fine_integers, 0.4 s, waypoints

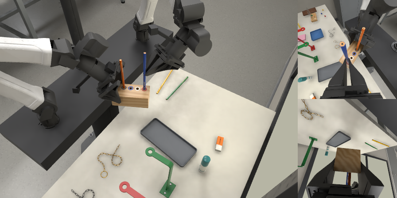R 247 -109 169, 66 34 -67, -47 88 -1, 60. L 326 -50 276, -29 -62 -73, -91 41 2, 7. Camera 636 -504 829, -34 52 -78, 83 56 1
24733,-10902,16865,-5636,22415,2371,5975,32632,-4950,27648,13442,-20532,5035,661

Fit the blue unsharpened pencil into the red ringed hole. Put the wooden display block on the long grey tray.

24740,-10894,16851,-5639,22415,2377,4975,32500,-4938,26112,13446,-20663,5088,0
